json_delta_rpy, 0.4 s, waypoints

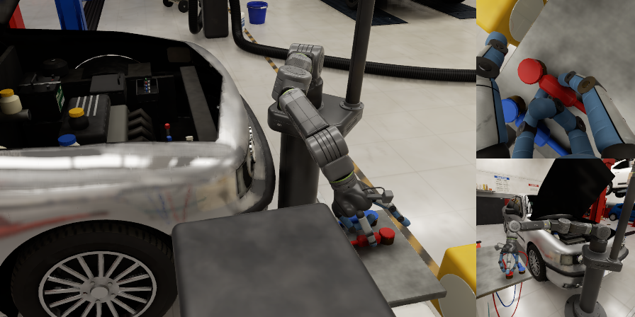R 594 457 843, -8 50 -87, 56 -70 -45, 50, tips 0 -86 147, 15 1 149, 0 -21 94, -22 -3 151. Camera 1378 612 1537, -70 -47 -54, -55 84 -1

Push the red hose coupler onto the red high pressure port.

{"arm": {"position": {"x": -1.7, "y": -15.8, "z": 47.2}, "rotation": {"roll": 3.3, "pitch": -0.9, "yaw": -1.1}, "thumb": {"thumb_x": 0.0, "thumb_y": 0.4, "thumb_z": 0.2}, "index": {"index_x": -8.5, "index_y": -0.6, "index_z": -3.5}, "middle": {"middle_x": 0.0, "middle_y": 0.1, "middle_z": -0.1}, "ring": {"ring_x": 10.9, "ring_y": 0.8, "ring_z": -2.6}}}
